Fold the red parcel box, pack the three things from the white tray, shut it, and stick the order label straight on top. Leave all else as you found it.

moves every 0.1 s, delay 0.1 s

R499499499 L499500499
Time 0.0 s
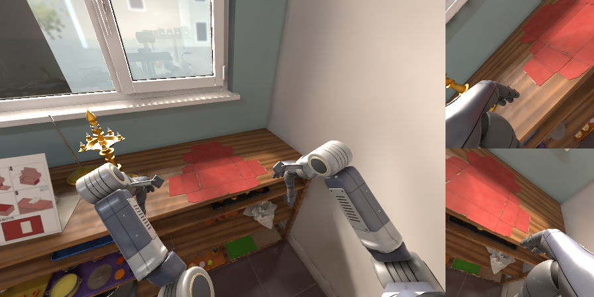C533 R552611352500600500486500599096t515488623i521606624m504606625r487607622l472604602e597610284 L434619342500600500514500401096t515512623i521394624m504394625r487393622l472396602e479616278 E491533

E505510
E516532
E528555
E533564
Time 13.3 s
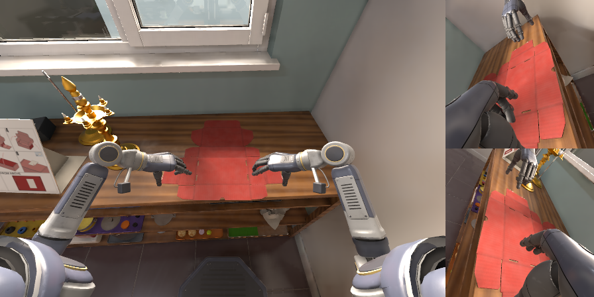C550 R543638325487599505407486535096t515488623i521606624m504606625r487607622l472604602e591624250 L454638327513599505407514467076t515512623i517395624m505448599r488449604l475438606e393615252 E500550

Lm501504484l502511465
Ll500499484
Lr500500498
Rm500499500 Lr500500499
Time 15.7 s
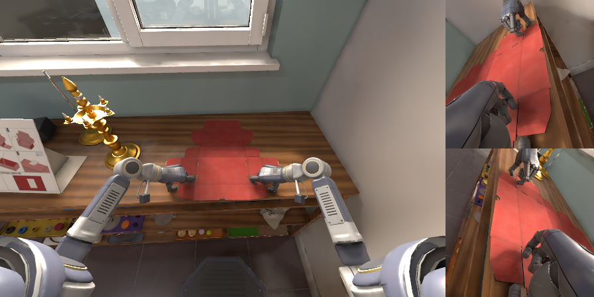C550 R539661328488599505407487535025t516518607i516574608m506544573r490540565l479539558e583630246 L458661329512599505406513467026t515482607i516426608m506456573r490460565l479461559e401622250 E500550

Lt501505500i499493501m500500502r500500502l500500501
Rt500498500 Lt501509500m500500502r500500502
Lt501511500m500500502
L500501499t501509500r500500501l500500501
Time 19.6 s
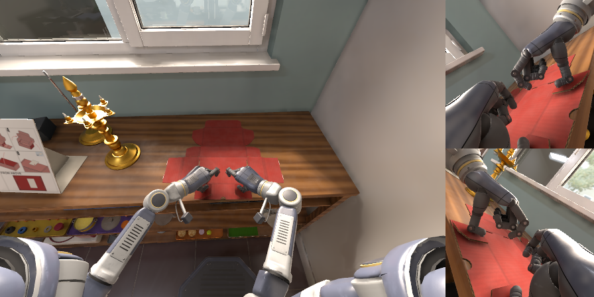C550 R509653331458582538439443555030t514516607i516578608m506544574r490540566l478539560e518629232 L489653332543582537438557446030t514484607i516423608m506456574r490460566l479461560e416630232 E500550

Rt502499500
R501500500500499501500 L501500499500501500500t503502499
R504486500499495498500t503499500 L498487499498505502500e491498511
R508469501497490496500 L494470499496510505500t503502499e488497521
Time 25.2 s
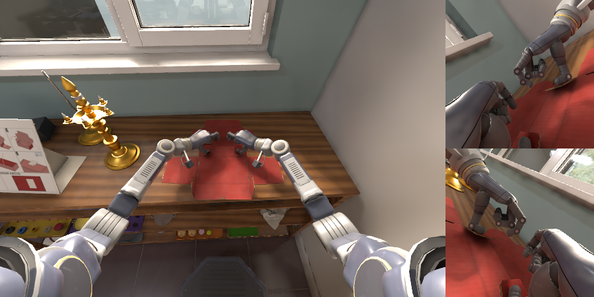C550 R511652377456582537437443553030t516516607i516578608m506544574r490540566l478539560e575625273 L489652378545582536436557449030t516485607i516423608m506456574r490460566l479461560e419623277 E500550

R499503499500501500500
Lt501500500
Lt502500500
R499503499
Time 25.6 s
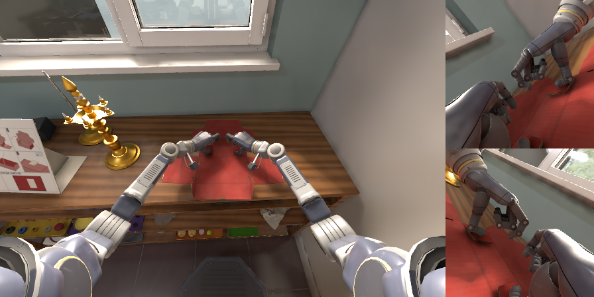C550 R510653378458582538439443555030t515516607i516578608m506544574r490540566l478539560e574626273 L490653378543582537437557447030t515484607i516423608m506456574r490460566l479461560e420624277 E500550

R501493499499497499500 L499493499499503501500
R506474499496491496500t502500500 L494474498496509505500t502500500
R515462494494487492500e525475523 L486462494494513508500
R523467483493486489500e529475516 L477467484493513510500
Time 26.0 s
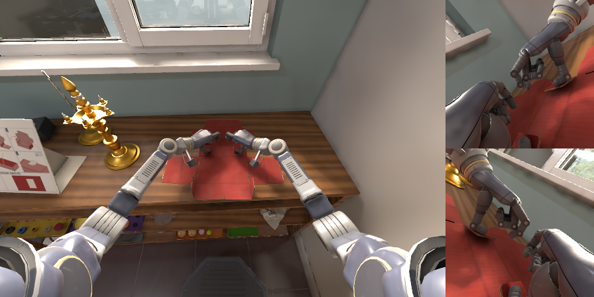C550 R512646377459586531432449552030t517516607i516578608m506544574r490540566l478539560e580620278 L488646377541586530430551450030t516484607i516423608m506456574r490460566l479461560e414617281 E500550

R531480474493488488500t499500500e526481505 L469480474493512512500t499500500e472477505
R537492469493489488500e524486496 L462492469493510512500e473482495
R542502469494489489500e521490492 L457502470494507511500e477490488
R545512474495489491500e517494491 L454512476495505509500e482496485
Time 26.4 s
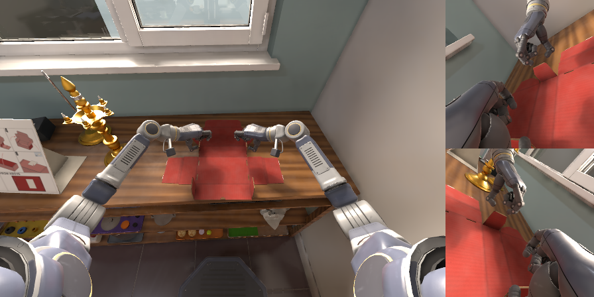C550 R524640367470594517417465544030t516516607i516578608m506544574r490540566l478539560e588615278 L475640368531594516416535458030t516484607i516423608m506456574r490460566l479461560e405611281 E500550

R547517479497489493500e514495492 L453517481496503507500e486498484
R548519480497488493500e513494493 L452519483496503506500e488499484
R548519480497488493500e512493494 L451519483496502507500e489498485
R548518480497489493500e512492495 L452519482497502507500e489497486
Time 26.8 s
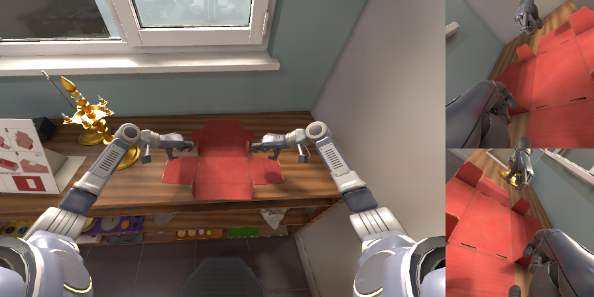C550 R545647356480598508407478530030t516516607i516578608m506544574r490540566l478539560e595613273 L454647359520597509411522461030t516484607i516423608m506456574r490460566l479461560e397610273 E500550

R539514483498491495500 L462514485497502505500
R519507491499495497500 L481506492
hold
R500500500 L500500500500500501500
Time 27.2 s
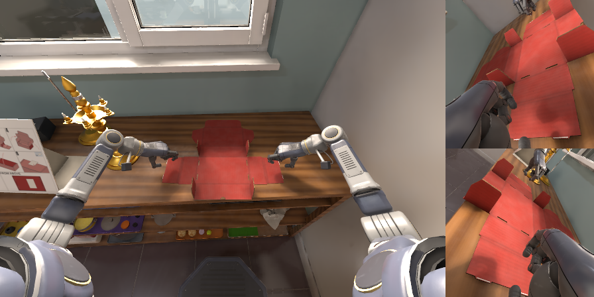C550 R560653349486599503403485519030t516516607i516578608m506544574r490540566l478539560e599611271 L438653353514599505408515463030t516484607i516423608m506456574r490460566l479461560e394610268 E500550

hold
hold
R497514499 L502514499
R494527499 L505527500
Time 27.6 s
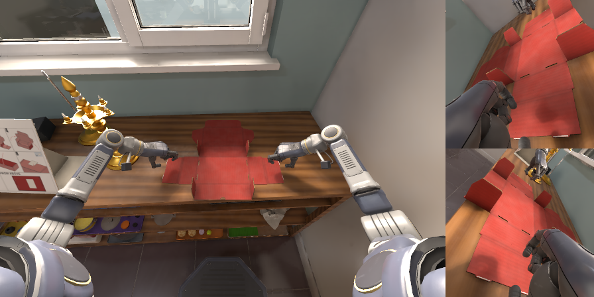C550 R561653349486599503403486519030t516516607i516578608m506544574r490540566l478539560e599611271 L438653353513599505408514463030t516484607i516423608m506456574r490460566l479461560e394610268 E500550

R492520499 L509520500
R491506500 L509506500
R494500499 L506500498
Rt500501500 Lt501499500
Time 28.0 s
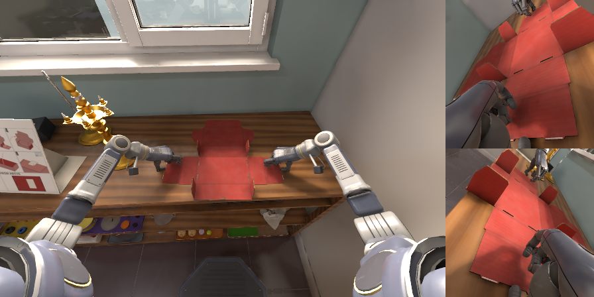C550 R558660350487599503403486519030t516515607i516578608m506544574r490540566l478539560e596613271 L441660354512599505408513463030t515485607i516423608m506456574r490460566l479461560e397612269 E500550

R497498498 L503498499
R497495499 L503495499
R496491499t501503499 L504491499t502498499
R495488498500500500500 L505488498
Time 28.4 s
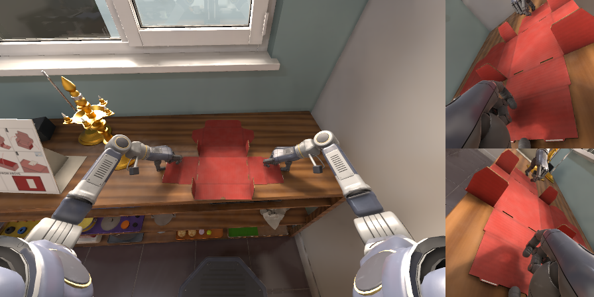C550 R557659350487599503403487519031t515514608i516578608m506544574r490540566l478539560e596613271 L441659354512599505408513463031t515486608i516423608m506456574r490460566l479461560e396612269 E500550

R493486498499500497500t501504498 L507486498499500503500t502497498
R490485499499500493500e505491507 L510485498497500507500t503496498e493487512
R487486499498500490500e505488510 L513486498496501509500e494483517
R485487499498500489500t501505497e502488513 L516487498495503510500
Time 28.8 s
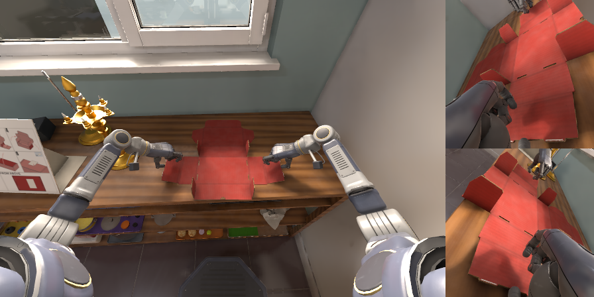C550 R556654350493600502402493519031t516514608i516578608m506544574r490540566l478539560e598611272 L442654354507600503408507463031t515485608i516423608m506456574r490460566l479461560e394609271 E500550

R482489499498500488500e500488516 L519489498495505511500t503497498
R480491498497500488500 L521491497495506512500t504497498
R478495498497500488500 L523494496496507512500
R477498499497500488500 L524497496496508512500
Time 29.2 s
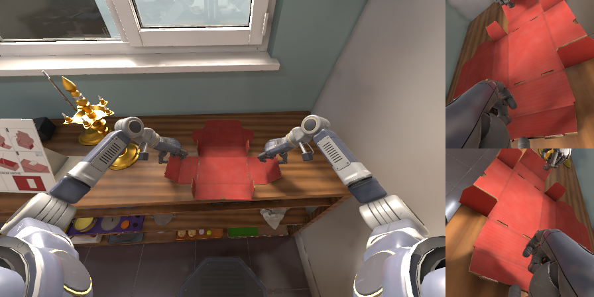C550 R552648350512599498403512519029t516517607i516578608m506544574r490540566l478539560e599605279 L447649353489599497406488469029t515484607i516423608m506456574r490460566l479461560e394601281 E500550

R477501498497500488500 L523501496496508512500
R477504498498500488500t500501499 L522504496496507512500
R479506498498500488500 L521506496497505512500
R481504499498500488500t500499500 L520506496498504512500t501501500
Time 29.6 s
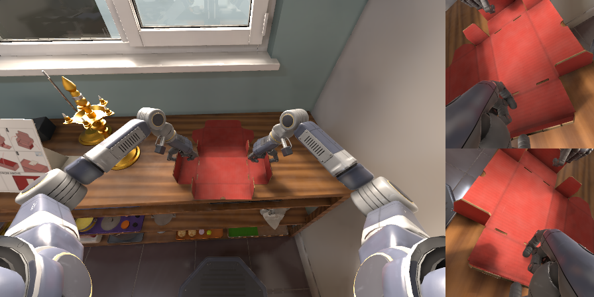C550 R543648350531595494407531518026t516519606i516578608m506544574r490540566l478539560e595600288 L456647352469595494407469482027t517481606i516423608m506456574r490460566l479461560e400594293 E500550

R481506498498500488500t500498500 L519506497498503512500e521488522
R482508498498500487500t499498500 L518508497498501512500t500502500
R483511498498500487500t499498500 L517510498499500513500t499502500
R485511499498500489500 L515511499499500512500
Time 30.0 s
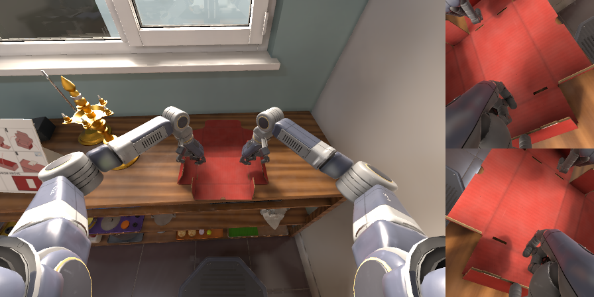C550 R535651349551586490416552516028t516517606i516578608m506544574r490540566l478539560e583596299 L464651351449586492415449487028t518483606i516423608m506456574r490460566l479461560e412589303 E500550

R491507499499500493500t500498500 L509507499499500507500t499501500
R499501499500500499500e497496503 L502501499500500501500
R508493499501500507500 L491492499501500493500t499501500
R517486499503500513500 L483486499502500486500
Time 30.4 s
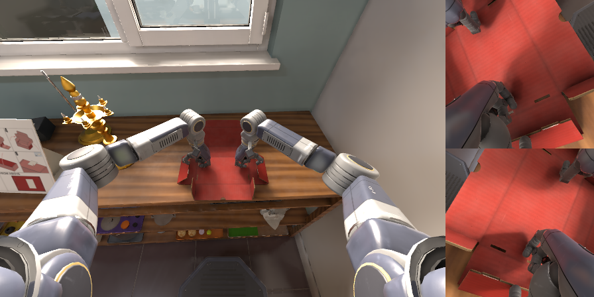C550 R532653349556582489419557515030t516516607i516578608m506544574r490540566l478539560e582595300 L466653350443582491419443488030t517484607i516423608m506456574r490460566l479461560e414589304 E500550

R521485498503500516500 L478485499503499483500t498500499
R523487499503500517500 L476487500503498483500
R525489499503500517500 L475489501504495484500
R526490500503500516500 L475490501504493485500e477510473
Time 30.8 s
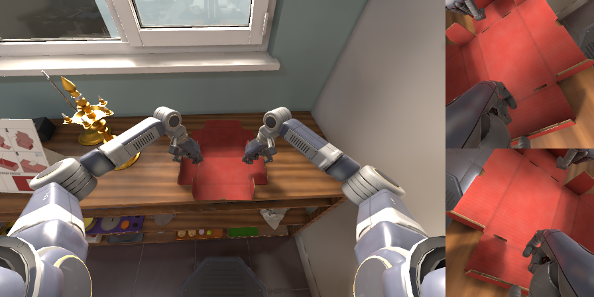C550 R540648349538592493409538518030t516516607i516578608m506544574r490540566l478539560e592598291 L459648351463593493409462484030t516484607i516423608m506456574r490460566l479461560e403593295 E500550

R526489499502499515500 L475489501503493485500e481509474
R524487499502499515500 L477488501503495485500t501500500e486510476
R515484499503498516500t500501500 L485484500504499485500
R507482498503497515500 L493482498504503486500
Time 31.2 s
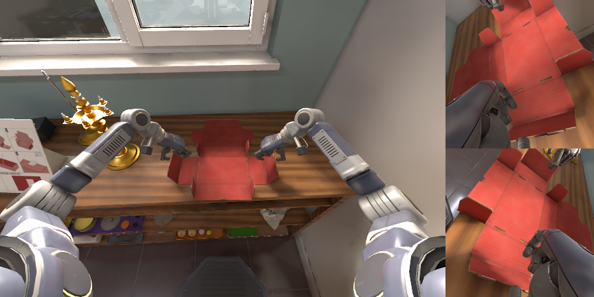C550 R550643349514599497403514518030t516516607i516578608m506544574r490540566l478539560e599602281 L449643352486599496404486474029t515484607i516423608m506456574r490460566l479461560e394597283 E500550

R503488498501498509500 L497488498503503491500
R501496499 L499496499
R499500500500500500500t500499500
hold
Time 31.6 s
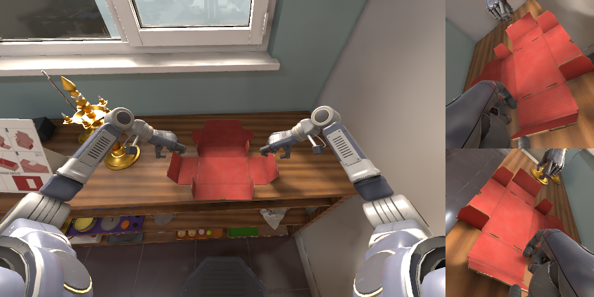C550 R551638349500600500401500515029t516517607i516578608m506544574r490540566l478539560e600604278 L447638352500600501403501477029t516484607i516423608m506456574r490460566l479461560e392600279 E500550

hold
R500499498
Re502497501 L501500498
hold
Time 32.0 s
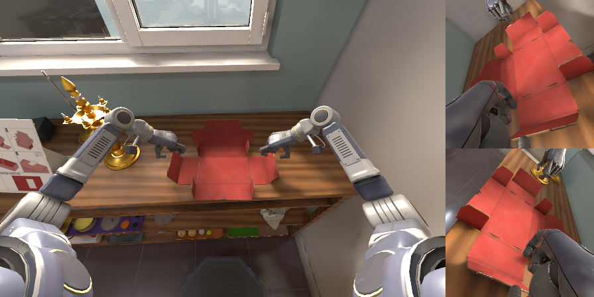C550 R551638349500600500401500515030t516516607i516578608m506544574r490540566l478539560e600604278 L447638352500600500403500477029t516484607i516423608m506456574r490460566l479461560e392600279 E500550

hold
hold
R492499508508500501500t501508499i501492500 L521500493500504498500t501495500i501505500
R484499517515500503500t500504500i500497499 L542500488500509497500e511504510
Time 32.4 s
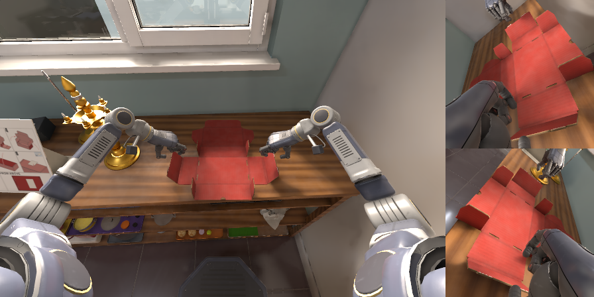C550 R550638351499600505401499515027t516518607i516576608m506544574r490540566l478539560e600604277 L451638351501600500402501479028t516483607i516424608m506456574r490460566l479461560e393601279 E500550

R481500520518500504500t501509498i502491497m500500498r500500498l500500498 L549500487501510497500i500505500e513504513
R482500521519500503500t501502500i501495500m500500501r499500500l501500500 L548501488501510496500t500497500i500505500e515505513
R482499520519500503500m500500501 L547506490500508496500i501505500e518507513
R481499520518500503500t500499501m500500501r500500501l500500501 L546512493500505497500i501506500e520508513
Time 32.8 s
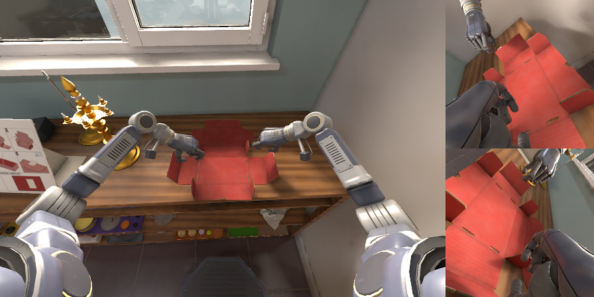C550 R542638360495596529401491514017t517524606i518568607m506543574r490540565l479539559e597608276 L470639346506600500400506492020t517478607i517430608m506456574r490460566l479461560e398602284 E500550

R479505520518500503500t500503500 L545517495500503498500t500497500i500505500e521509513
R478510521519500502500t500507498i501492497m500500498r500500499l500500499 L545518496501502498500t500497500i500505500e522508513
R479514520518501501500t501502500i500499500m500500499r500501500l501500500 L545518497501501498500t501496500i501505500e524508512
R481516518515501501500t500504499i500496499m500500499r500500499l501500499 L542518497500501498500t501496500i501506500e524507511
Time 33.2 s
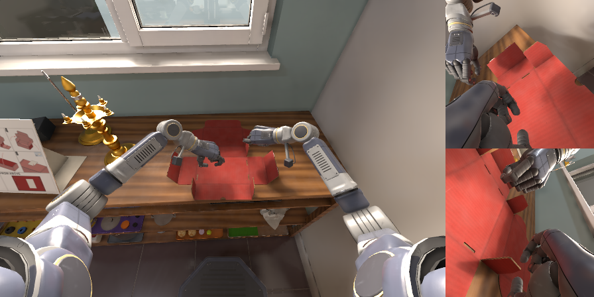C550 R533641371492584554402484510011t517528606i518564606m506543573r490540566l478539559e592615274 L491647344509600500400509497013t517474607i518436608m506456574r490460566l479461560e407605289 E500550

R488518515509501501500t500499501i499504502m500500501r500500501l500500501 L525511498t501496500i501506500
R496518511 L507503498t500496500i500506500
R499512505 L500499499t500496499i501506499
Ri500501500 L499500499t500496499i501506499
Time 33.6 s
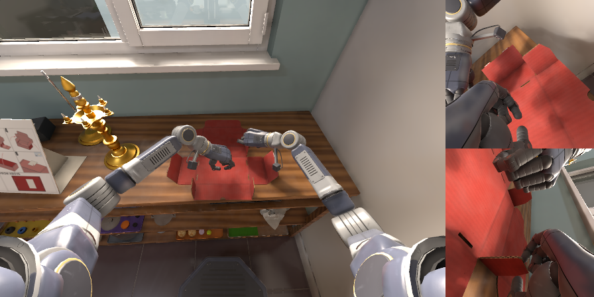C550 R529648378492578563402482510013t517527606i517567608m506543574r490540566l478539560e586619274 L500651343510599500401510498004t518469607i518444608m506456574r490460566l479461560e414607292 E500550

Rt500499500 L501507499501500500500t500496500
Rm500500501 L502516499501500501500t500496500
L503519499500500502500t500496500
L503519499t500496500
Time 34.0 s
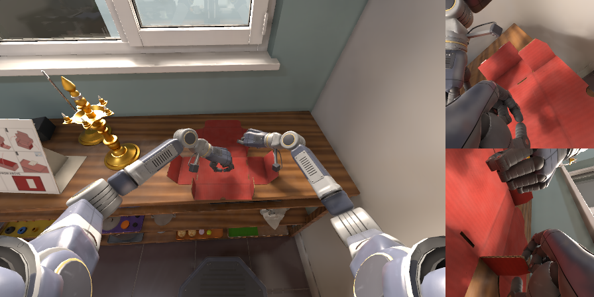C550 R529648378492578563402482510014t517526606i517568608m506543574r490540567l478539560e586619275 L501657344509600500400509498000t518464606i519449608m506456574r490460566l479461560e416609292 E500550

L502520499500500501500t500496500
L502518499500500501500t500495500
L502512499
hold
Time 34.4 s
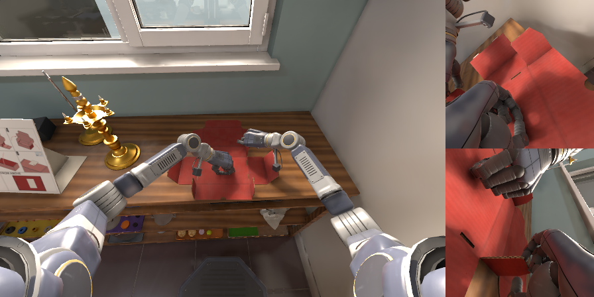C550 R529648379492578563402483510014t517526606i517568608m506543574r490540567l478539560e586619275 L502661345508600500400508497000t518460605i520449607m506456574r490460566l479461560e418611292 E500550

hold
hold
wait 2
R501500501 Lt500499500i500502500r500500499
R501500502 Lt502491495i502509495m500500497r500500497l500500498
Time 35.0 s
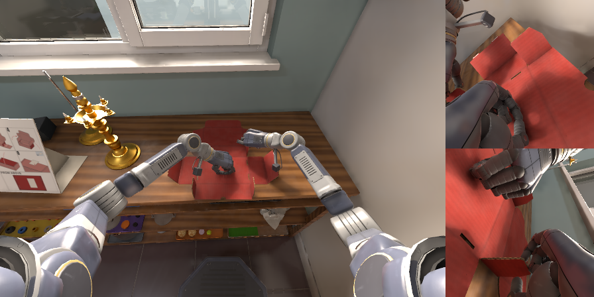C550 R529648379492578563402483510014t517526606i517568608m506543574r490540567l478539560e586619276 L502661345508600500400508498000t518460605i520449606m506456574r490460566l479461560e418611293 E500550

Lt502483489i503515489l501500497
Lt503481489i504516489m500500497r500500497
Lm500500497r500500497l501499497
Lm500500497r500500497
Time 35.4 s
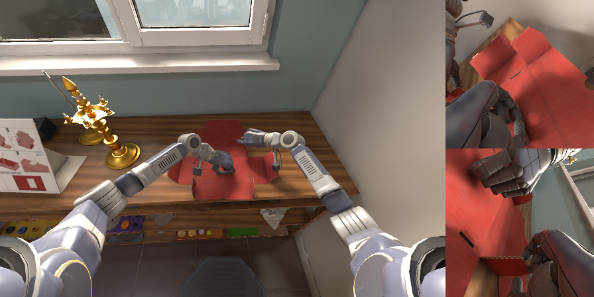C550 R529648379492578563402483510014t517526606i517568608m506543574r490540567l478539560e586619276 L502662345508600500400508497000t518460604i520450605m506456571r491460563l479461557e418611293 E500550

Rt500505500i500495500 L501510498m500500497r500500497l500500498
Lm500500497r500500497l500500498
Ri501495500 Lm500500497l500500498
Ri501495500 Lm500500497r499499498l500499498
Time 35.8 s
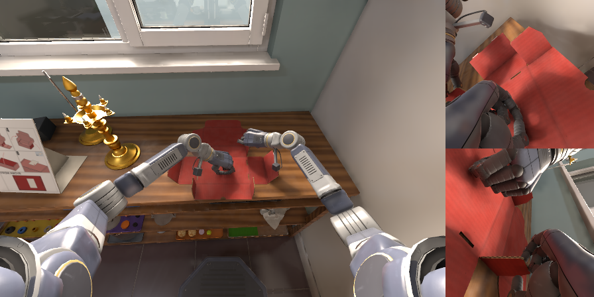C550 R529648379492578563402483510008t517530607i518564608m506543574r490540567l478539560e586619276 L502662345508600500400508497000t518460604i520450605m506456567r491460559l479460554e418611293 E500550

Rt500501500i500495500 Lm500500497l500499498
Rt500502500i500495500 Lm500499498r500499498
Rt500503500i500495500 Lr500499499l500499499
Rt501504500i501495500 Lm500499499
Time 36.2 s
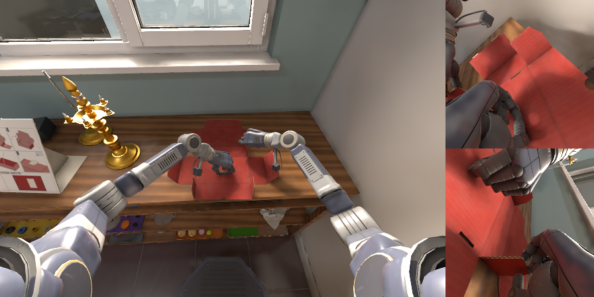C550 R529648379492578563402483510004t517532607i518558608m506543574r490540567l478539560e586619276 L502662345508600500400508497000t518460604i520450605m507456563r490459557l479459552e418611293 E500550

Ri501495500 Lr500498499
Rt500503500i500495500
Rt500503500i500497499
Rt500499499i500499499
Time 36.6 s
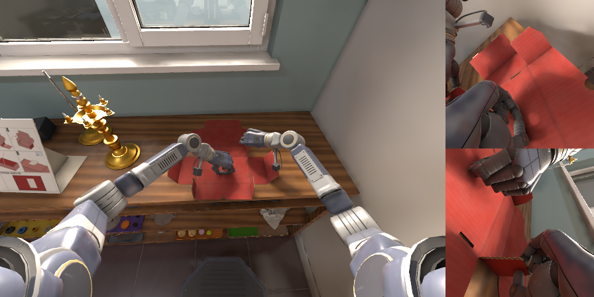C550 R529648379492578563402483510000t518536607i519553609m506543574r490540567l478539560e586619276 L502662345508600500400508497000t518460604i520450605m507455563r490457556l478459551e418611293 E500550

Rt501507495i502492494m500500498r500500498l501500498
Rt502515490i504485489m500500497r500500497l501500497
Rt503520487i505481485m500500497r500500497
Rm500500497r500500497l501500497
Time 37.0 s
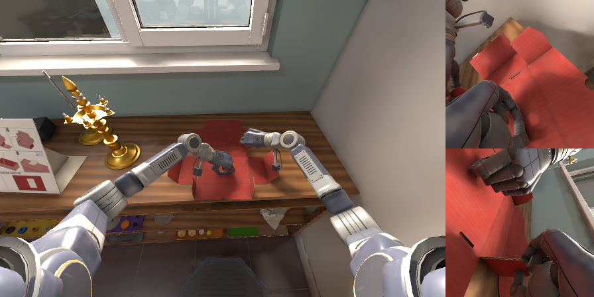C550 R529648379492577563402482510000t518537606i519551607m506543573r490540565l479539558e586619276 L502662345508600500400508497000t518460604i520450605m507455562r490457556l478459551e418611293 E500550

Rt503521487i505481485m500500497r500500497
Rt503521486m500500497r500500497l501500498
Rm500500497r500500497l500500498
hold
Ri505480484m500500497r500501497l500500498
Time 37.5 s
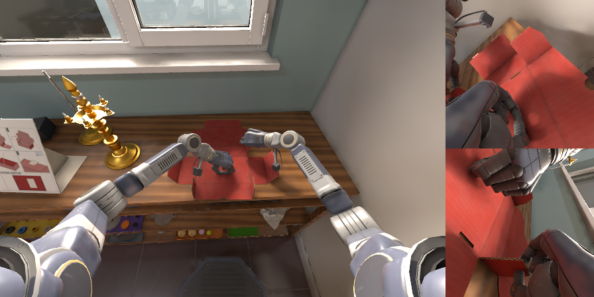C550 R529648379492577563402482509000t518537606i519551608m507544566r490540559l479539553e586619276 L502662345508600500400508497000t518460604i520450605m507455562r490457556l478459551e418611293 E500550

hold
Rm500500497l500501498
hold
R501499497m500501498r499501499l500501499
R500495490500500500500
R499493485
